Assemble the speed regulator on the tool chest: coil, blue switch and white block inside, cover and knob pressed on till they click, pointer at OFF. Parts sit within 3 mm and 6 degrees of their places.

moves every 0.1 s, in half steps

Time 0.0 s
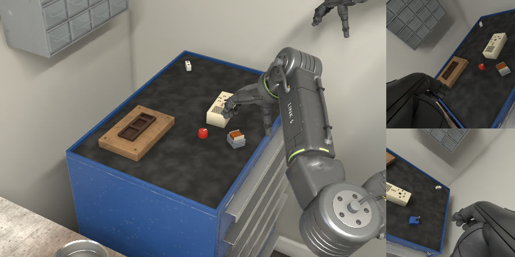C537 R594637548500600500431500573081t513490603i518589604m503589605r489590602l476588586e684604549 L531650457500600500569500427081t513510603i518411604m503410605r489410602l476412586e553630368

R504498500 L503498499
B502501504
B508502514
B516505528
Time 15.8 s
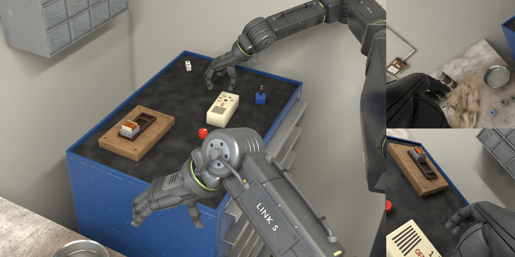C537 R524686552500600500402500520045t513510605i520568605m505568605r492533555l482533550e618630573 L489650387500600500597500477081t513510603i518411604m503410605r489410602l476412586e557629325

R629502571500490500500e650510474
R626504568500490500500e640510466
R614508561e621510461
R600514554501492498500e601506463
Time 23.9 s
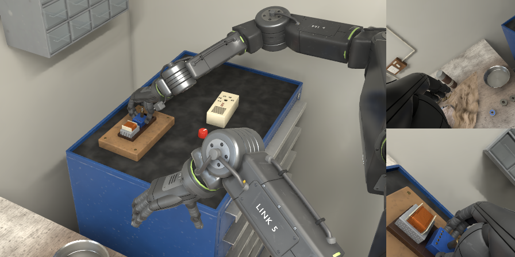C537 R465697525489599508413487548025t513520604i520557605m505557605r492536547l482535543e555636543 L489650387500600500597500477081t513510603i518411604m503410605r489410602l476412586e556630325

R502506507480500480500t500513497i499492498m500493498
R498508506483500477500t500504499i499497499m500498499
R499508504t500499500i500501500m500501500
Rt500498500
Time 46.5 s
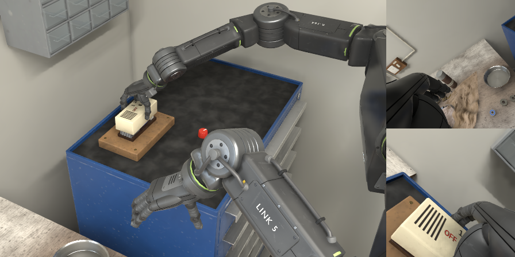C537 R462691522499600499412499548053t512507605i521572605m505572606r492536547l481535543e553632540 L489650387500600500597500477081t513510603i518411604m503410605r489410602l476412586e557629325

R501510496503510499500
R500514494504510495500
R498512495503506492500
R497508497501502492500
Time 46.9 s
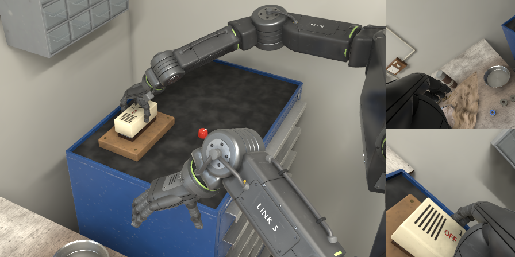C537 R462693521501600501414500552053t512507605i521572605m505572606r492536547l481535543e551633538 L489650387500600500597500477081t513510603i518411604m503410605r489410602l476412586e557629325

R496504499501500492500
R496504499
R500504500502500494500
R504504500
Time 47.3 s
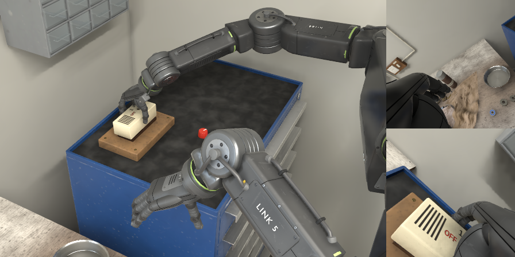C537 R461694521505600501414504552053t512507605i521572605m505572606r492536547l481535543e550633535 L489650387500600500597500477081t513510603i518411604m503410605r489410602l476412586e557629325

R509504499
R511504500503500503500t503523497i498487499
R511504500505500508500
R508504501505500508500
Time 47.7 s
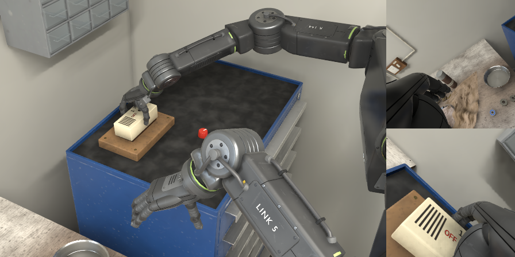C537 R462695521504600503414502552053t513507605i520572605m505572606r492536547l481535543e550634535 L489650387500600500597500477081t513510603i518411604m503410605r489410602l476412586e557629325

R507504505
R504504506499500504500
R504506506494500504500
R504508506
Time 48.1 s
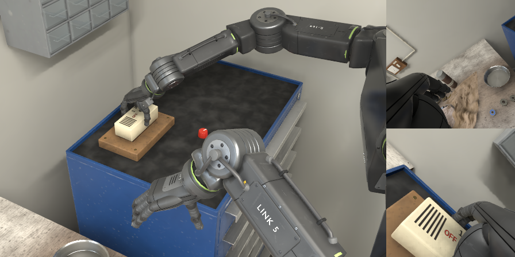C537 R462695521501600504414499552053t513507605i520571605m505572605r492536547l481535543e551634537 L489650387500600500597500477081t513510603i518411604m503410605r489410602l476412586e557629325

R504510506494500504500
R502510505
hold
hold
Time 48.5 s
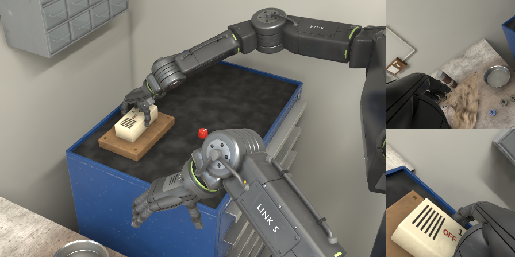C537 R462697521499600501414499551053t513507605i520571605m505572605r492536547l481535543e551635538 L489650387500600500597500477081t513510603i518411604m503410605r489410602l476412586e557629325

R504504501
hold
hold
R504494501
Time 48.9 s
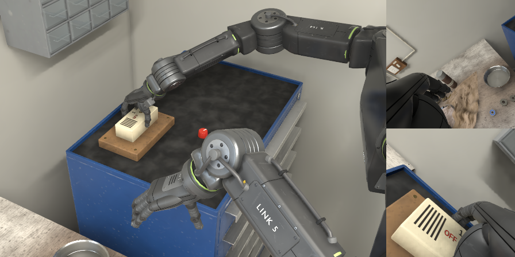C537 R462697521499600501414499551053t512507605i520572605m505572605r492536547l481535543e552635538 L489650387500600500597500477081t513510603i518411604m503410605r489410602l476412586e557629325

R502484501e497488497
R504472501497500501500
R506466502494498504500
R506466502492498505500
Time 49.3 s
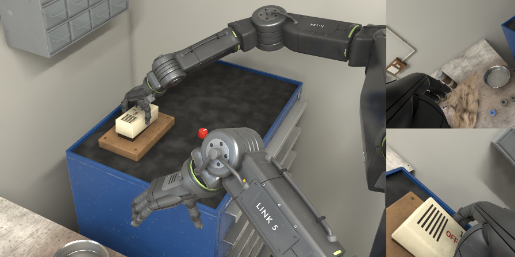C537 R462694522499600500414499551053t513507605i520572605m505572605r492536547l481535543e552633539 L489650387500600500597500477081t513510603i518411604m503410605r489410602l476412586e557629325

R505474504490498505500
R502484505492498504500
R502490505
hold
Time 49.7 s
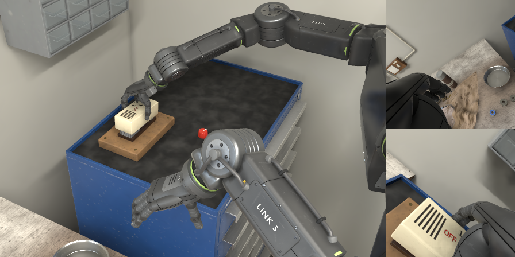C537 R462691522497600496414499550053t513506605i520572605m505572605r492536547l481535543e554632541 L489650387500600500597500477081t513510603i518411604m503410605r489410602l476412586e557629325

hold
hold
R503506499505498498500
R503514499509496493500
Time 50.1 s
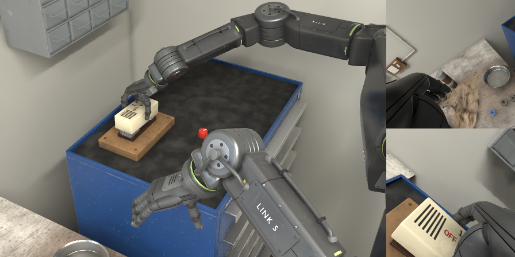C537 R462691522497600497413499550053t513506605i520572605m505572605r492536547l481535543e554632541 L489650387500600500597500477081t513510603i518411604m503410605r489410602l476412586e557629325

R501518498510496489500t500523497
R499516497507498488500
R497510497
R495504496500500494500
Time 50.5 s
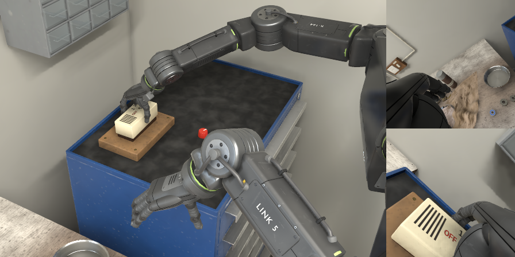C537 R462694522503600500413503549053t512506605i520572605m505572605r492536547l481535543e551633538 L489650387500600500597500477081t513510603i518411604m503410605r489410602l476412586e557629325

R496502499502500494500
R498504499502500494500
R504504500
R506504500
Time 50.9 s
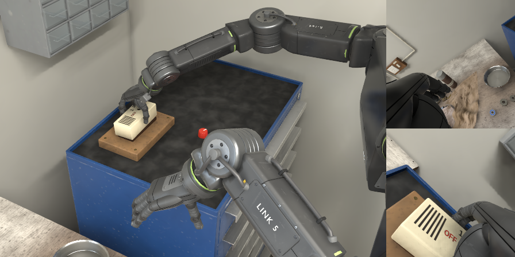C537 R461695521506600501413505549053t512506605i520572605m505572605r492536547l481535543e550633535 L489650387500600500597500477081t513510603i518411604m503410605r489410602l476412586e557629325

R509504499503500503500
R510504502505500508500
hold
R507502505502498507500
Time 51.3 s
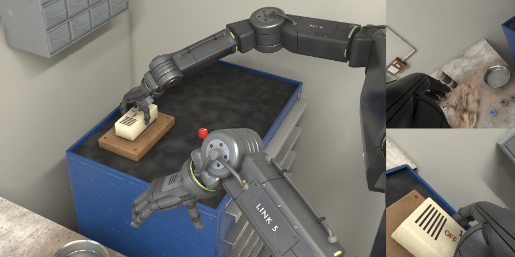C537 R462695521503600503413501549053t513507605i520572605m505572605r492536547l481535543e551634537 L489650387500600500597500477081t513510603i518411604m503410605r489410602l476412586e557629325

R504504506499498504500
R504504506494500504500
R503506503494500504500
R503506503494500504500
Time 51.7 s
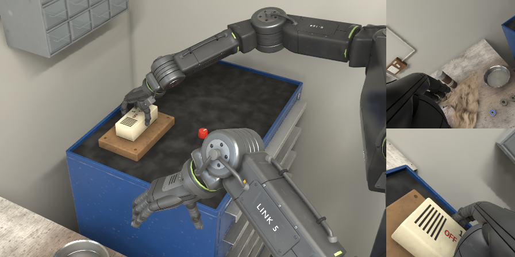C537 R462697522501600501413500548053t513506605i520572605m505572605r492536547l481535543e552634538 L489650387500600500597500477081t513510603i518411604m503410605r489410602l476412586e557629325

hold
hold
hold
R502504501497500501500
R502508501497502501500
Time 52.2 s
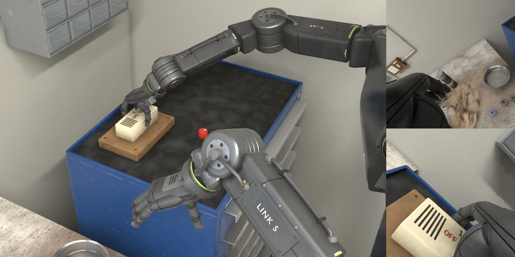C537 R462697522500600500413500548053t513506605i520572605m505572605r492536547l481535543e552635539 L489650387500600500597500477081t513510603i518411604m503410605r489410602l476412586e557629325

R502510501
R504510501
R504510501
hold
R504502501
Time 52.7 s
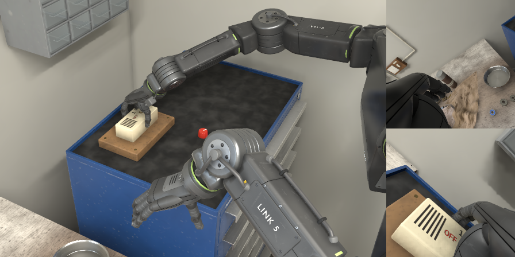C537 R462698522499600499413500549053t512506605i520571605m505572605r492537546l481535543e552635538 L489650387500600500597500477081t513510603i518411604m503410605r489410602l476412586e557629325

R504496501
R504494501
hold
hold
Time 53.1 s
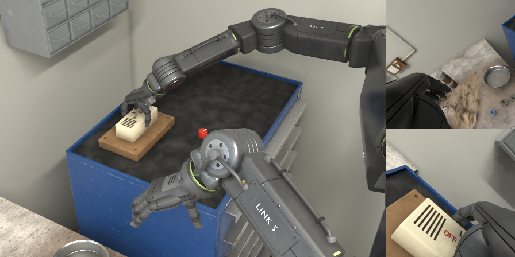C537 R462697522500600499413500549053t512506605i520571605m505572605r492536547l481535543e552635539 L489650387500600500597500477081t513510603i518411604m503410605r489410602l476412586e557629325

hold
R504496501t500512500i500494500m500495500
R504498501t500499500i500499500m500499500
Ri500501500m500501500
R504496501t500499500i500502500m500502500
R504488501t500499500i500502500m500502500
R504476501t500498500i500503500m500503500
R508456501500496500500t500493500i500507500m500507500r500499503l501498502e502474507
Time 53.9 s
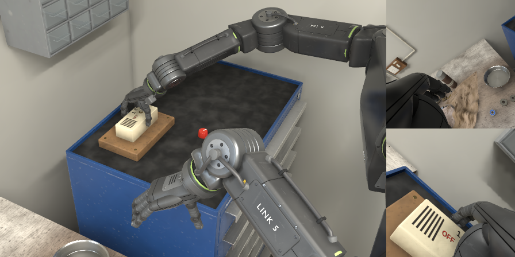C537 R462696522499600499413500549059t513503605i520575605m505575606r492536547l481535543e552635539 L489650387500600500597500477081t513510603i518411604m503410605r489410602l476412586e557629325

R513440500500490500500t500494500l500499502
R519438501500482500500t500496500r500498506l500498505
R525450501500474500500t500502500i500497500m500497500r500498507l500499506
R530464500500468500500t500509500i500490500m500490500
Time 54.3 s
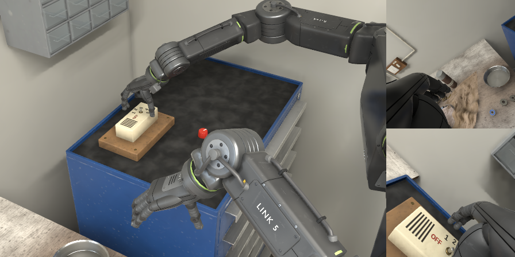C537 R464687522499600499409500542070t512498605i520580605m505580606r492534553l482533547e555629543 L489650387500600500597500477081t513510603i518411604m503410605r489410602l476412586e557628325

R533476502500464500500t500511500i500488500m500489500
R535480502500460500500t500510500i500495500m500494500
R540484502498456499500t500503500i500495500m500495500
R542488503500454500500t500503500
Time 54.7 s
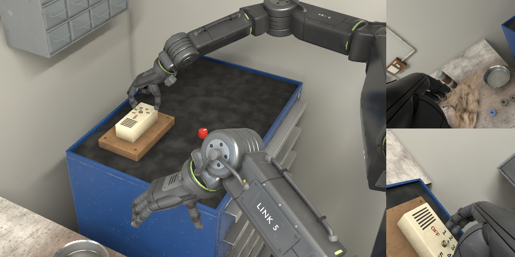C537 R469684522499600500403499522049t513509605i520570605m505570606r492534556l482533550e561628550 L489650387500600500597500477081t513510603i518411604m503410605r489410602l476412586e557628325

R544492503500452500500t500500499i500499500m500499500
R544494503500450500500t500508499i499496500m500496499r500500499l501500499
R544496503498450499500t500499500i500499500m500499500r499500500l501500500e536498530 Le495502502
R544498501498448499500t500507500i500496500m500495499r500500499l500500499
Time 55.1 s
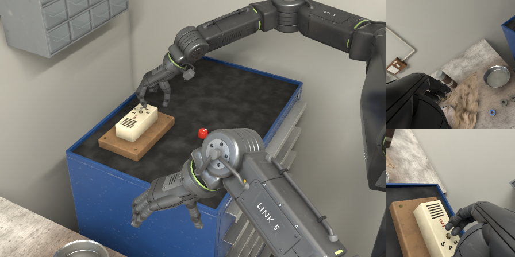C537 R476683522499600500400499496041t513513604i520566606m505566605r492534555l482533550e567628556 L489650387500600500597500477081t513510603i518411604m503410605r489410602l476412586e557628325

R544498501500450500500t500499500i500501500m500501500r500500501l500500501
R545498499500448500500
R544498501500450500500
R545498499498450499500
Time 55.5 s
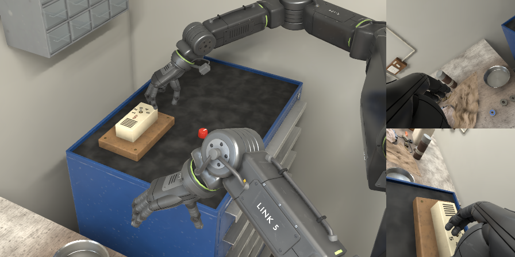C537 R482683522499600500405499468042t513512604i520567606m505567605r492534556l482533550e573628560 L489650387500600500597500477081t513510603i518411604m503410605r489410602l476412586e557628325

R545500499500450500500t500499500r500500499
R544500501500448500500
R545502499500448500500
R544502501500448500500
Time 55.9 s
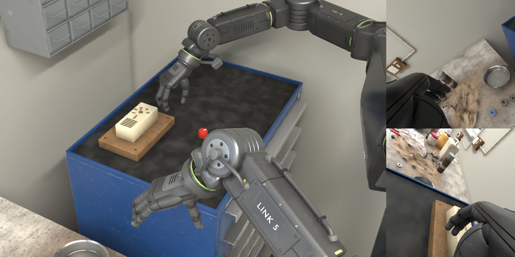C537 R489683522499600500418499443043t512512604i520567606m505567605r492534555l482533550e577630562 L489650387500600500597500477081t513510603i518411604m503410605r489410602l476412586e557628325

R545504499500450500500
R543506499500450500500
R543508499501450498500e506510502
R543510499501450498500e502508501
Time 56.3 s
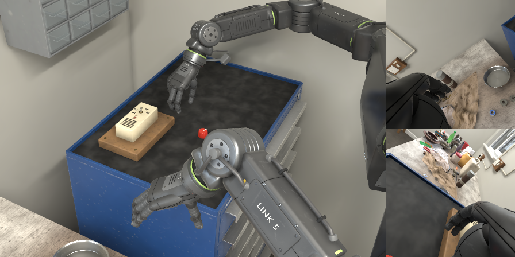C537 R496684522499600500436500423043t512512604i520567606m505567605r492534555l482533550e580633564 L489650387500600500597500477081t513510603i518411604m503410605r489410602l476412586e557628325

R540510500500452500500e502508501
R538512501498456499500e500510500
R533514502498462499500
R530516500501466498500
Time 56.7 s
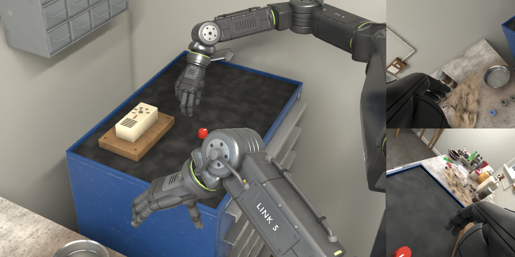C537 R502686522499600500458499409043t512512604i520567606m505567605r492534555l482533550e580634564 L489650387500600500597500477081t513510603i518411604m503410605r489410602l476412586e557629325

R528518500500468500500
R528522500500468500500
R528528500500468500500
R529538502500470500500
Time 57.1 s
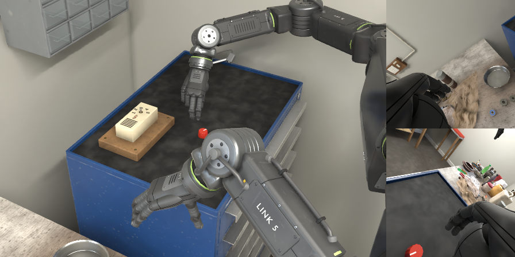C537 R506689522499600500474500403043t512512604i520567606m505567605r492534555l482533550e580636564 L489650387500600500597500477081t513510603i518411604m503410605r489410602l476412586e557629325

R529548502500470500500
R523556502500476500500
R516556502500484500500
R510540502
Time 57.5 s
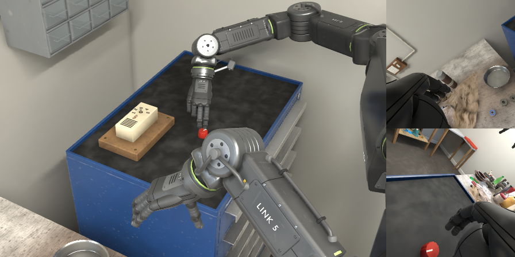C537 R509698522499600500488499401043t512512604i520567606m505567605r492534555l482533550e580640563 L489650387500600500597500477081t513510603i518411604m503410605r489410602l476412586e557629325

hold
hold
hold
R503500499
hold
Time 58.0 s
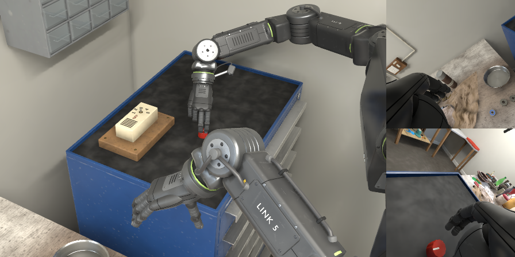C537 R510700522499600500489500401043t512512604i520567606m505567605r492534555l482533550e580641563 L489650387500600500597500477081t513510603i518411604m503410605r489410602l476412586e557629325

hold
hold
R501498498
hold
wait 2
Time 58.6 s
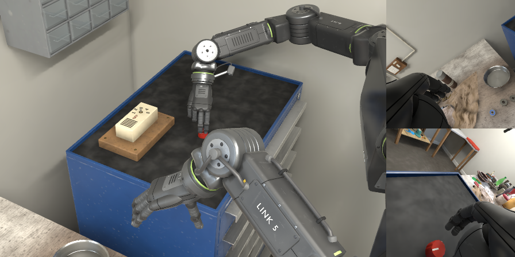C537 R510700522499600500489500401043t512512604i520567606m505567605r492534555l482533550e580641563 L489650387500600500597500477081t513510603i518411604m503410605r489410602l476412586e557629325

hold
R502516501501502498500
R499530502501506498500t500503500i500497500m500497500
R499540502t500505500i500495500m500495500e490512492
R501540503i500495500
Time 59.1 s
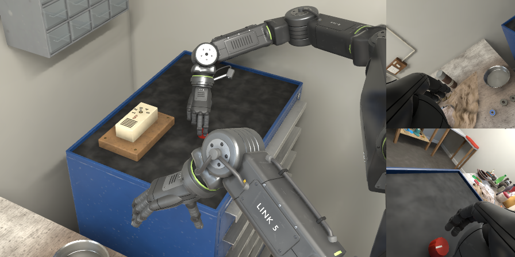C537 R509704522500600500487500401038t513514604i520564606m505565605r492534555l482533550e579643562 L489650387500600500597500477081t513510603i518411604m503410605r489410602l476412586e557629325

R502528501t500504500i500495500m500495500
Rt500504500i500494500m500495500
Rt500504500i500494500m500495500
Ri500494500m500495500
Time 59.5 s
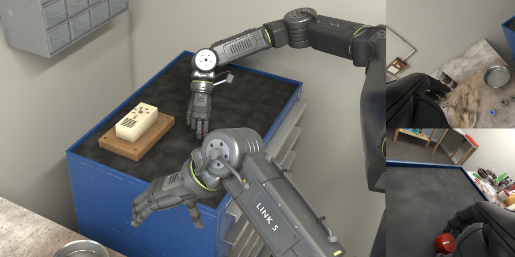C537 R509708522500600500487500401027t513518604i520558606m505559605r492534555l482533550e579643561 L489650387500600500597500477081t513510603i518411604m503410605r489410602l476412586e557629325

Rt500504500i500494500m500495500
Rt500504500i500496500m500495500
R502492501t500499500i500500499m500495500
R502482501t500502500i500497499m500499500
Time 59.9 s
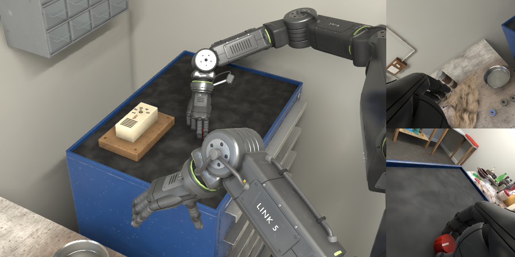C537 R509707522500600500487500401023t512519605i520555606m505554606r492534555l482533550e579643561 L489650387500600500597500477081t513510603i518411604m503410605r489410602l476412586e557629325

R500462500500504500500t501510498i499493498m500497498l500500499
R497438501500510500500t502518495i499490498m500495497r500500498l500500498
R494424500500518500500t502522493i498489497m500492496
R489422502500526500500r500500497l501500498
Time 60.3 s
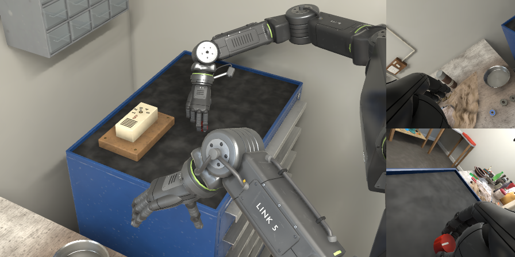C537 R508700522500600500482500402020t513521604i520554606m505553605r492533554l482533549e580640563 L489650387500600500597500477081t513510603i518411604m503410605r489410602l476412586e557629325

R485432501500530500500i498487496m500491497l501500498
R482444502500534500500t502519495r500500498e508472507
R482456502500536500500r500500498l500500498e506474507
R482464502499536502500
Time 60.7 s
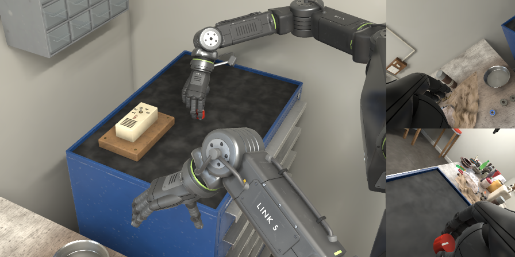C537 R506690523500600500465500406020t512521604i520553606m506553605r492533551l483533547e582636564 L489650387500600500597500477081t513510603i518411604m503410605r489410602l476412586e557629325

R482472502499536502500t502520494r500500498l500500498
R480474501499536502500
R480478501499538502500t503521494m499492497r500501498l500501498
R478480501500542500500
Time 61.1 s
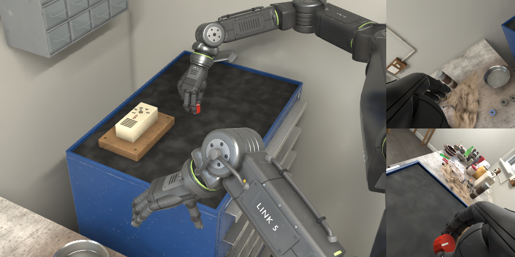C537 R502686523500600500447500415020t512520604i520553606m506553605r492533549l482533545e583633565 L489650387500600500597500477081t513510603i518411604m503410605r489410602l476412586e557629325

R476482502500546500500
R474482501499548502500
R474484501499550502500r499501499l500501499
R473486503499552502500
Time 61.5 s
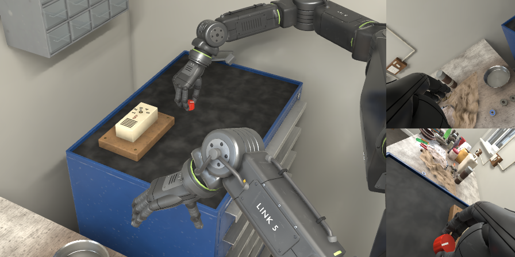C537 R498683523500600500427500431020t512521605i520553606m505553605r492534548l482534544e583632565 L489650387500600500597500477081t513510603i518411604m503410605r489410602l476412586e557629325

R473488503499552502500e489480496
R472490500499552502500
R472490500499552502500r500501499
R472490500500554500500
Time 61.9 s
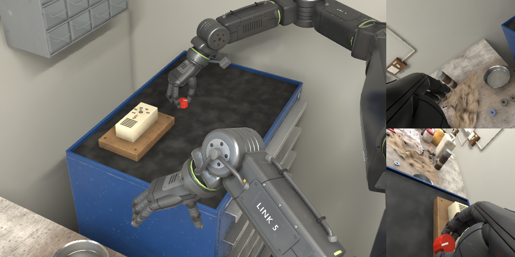C537 R493682524500600500411500455020t512521605i520553606m505553605r491535547l482535543e581629565 L489650387500600500597500477081t513510603i518411604m503410605r489410602l476412586e557629325

R471492502500554500500
R471494502500554500500
R471496502501552503500
R471498502501552503500
